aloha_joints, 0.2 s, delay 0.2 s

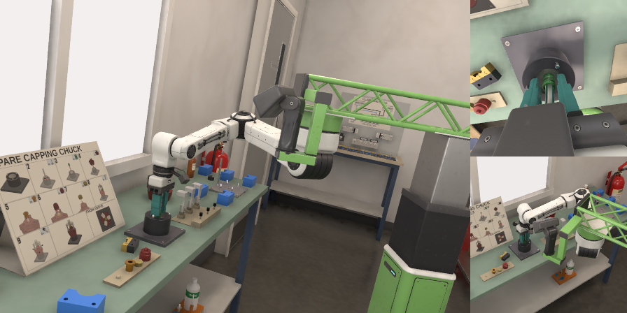R joints 64 96 -101 125 90 -78 80, 769 -86 84, -2 1 -100, -35 -94 0, 29. Torso joints 400. Base. Camera 626 1175 564, -6 -98 -20, -98 3 17
[1.112, 1.676, -1.767, 2.175, 1.569, -1.356, 1.404, 0.31, 0.400, 0.000, 0.000, 0.000]

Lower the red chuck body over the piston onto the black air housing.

[1.129, 1.752, -1.640, 2.179, 1.702, -1.417, 1.385, 0.74, 0.400, 0.000, 0.000, 0.000]
